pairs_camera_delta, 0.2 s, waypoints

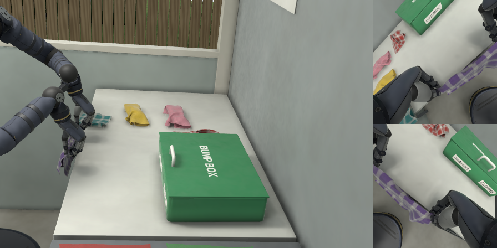R -421 99 1638, -36 86 36, 92 26 30, 0, tips 12 39 124, 21 51 126, 4 52 126, -13 47 121, -27 49 109. L -432 13 1836, -36 86 35, -93 -36 -7, 0, tips 16 -40 126, 23 -55 127, 4 -51 126, -13 -47 121, -28 -49 109. Base. Camera 832, 8 -92 -39

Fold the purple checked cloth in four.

R: position x=+16 y=+7 z=+4 rotation rx=-0.4 ry=-1.6 rz=+3.6 thumb thumb_x=+6 thumb_y=+24 thumb_z=-10 index index_x=-1 index_y=-14 index_z=-6 middle middle_x=+1 middle_y=-7 middle_z=-3 ring ring_x=+0 ring_y=+0 ring_z=+0 little little_x=+0 little_y=+1 little_z=+0 | L: position x=+16 y=+6 z=+3 rotation rx=+0.0 ry=-1.7 rz=+3.9 thumb thumb_x=+2 thumb_y=-26 thumb_z=-11 index index_x=-3 index_y=+16 index_z=-6 middle middle_x=+1 middle_y=+7 middle_z=-4 ring ring_x=+0 ring_y=+0 ring_z=+0 | base forward=+0 left=+0 turn_left=+0.0
